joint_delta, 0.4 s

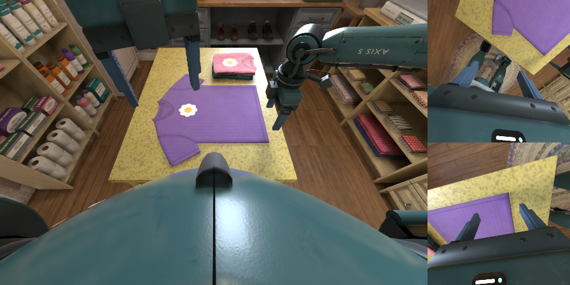R joints 103 43 -110 104 -84 76 -32, 454 -189 911, 0 1 -100, -100 0 0, 86. L joints 137 31 -100 117 -48 86 -76, 304 76 1126, 0 0 -100, 40 -92 0, 86. Torso joints 365. Base. Head 0 56. Camera 100 0 1281, 56 0 -83, 0 -100 0

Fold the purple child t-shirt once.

R490498495499490489502491 L485518421547446428635491 B500500500
